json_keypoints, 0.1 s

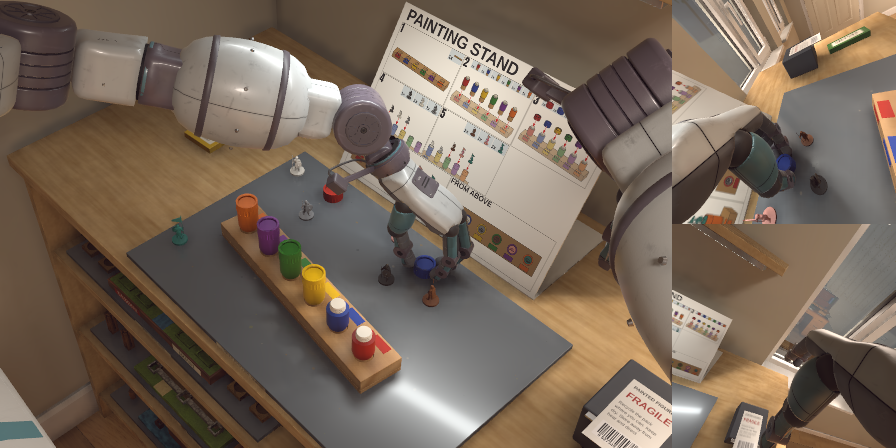R 705 -207 400, 12 1 -99, 99 -10 12, 119, tips 21 -14 152, 30 130 154, 6 130 155. L 746 135 31, 0 0 -100, -50 87 0, 25, tips 22 -35 153, 34 -80 155, 9 -81 154. Camera 55 -473 997, 46 55 -70, 76 -64 0
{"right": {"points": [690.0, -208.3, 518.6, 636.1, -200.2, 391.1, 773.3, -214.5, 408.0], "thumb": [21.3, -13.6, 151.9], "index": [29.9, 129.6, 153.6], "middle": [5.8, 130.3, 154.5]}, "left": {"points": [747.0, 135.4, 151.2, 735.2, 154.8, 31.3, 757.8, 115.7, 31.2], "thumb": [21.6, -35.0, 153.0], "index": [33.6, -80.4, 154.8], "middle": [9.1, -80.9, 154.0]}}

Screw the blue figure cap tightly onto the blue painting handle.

{"right": {"points": [690.3, -208.0, 519.2, 636.5, -199.9, 391.7, 773.7, -214.2, 408.6], "thumb": [21.2, -13.5, 151.9], "index": [30.0, 129.5, 153.6], "middle": [5.7, 130.2, 154.5]}, "left": {"points": [747.0, 135.4, 158.2, 739.2, 148.1, 38.3, 753.9, 122.6, 38.2], "thumb": [22.6, -50.2, 148.5], "index": [32.7, -72.8, 152.0], "middle": [9.0, -74.2, 151.7]}}
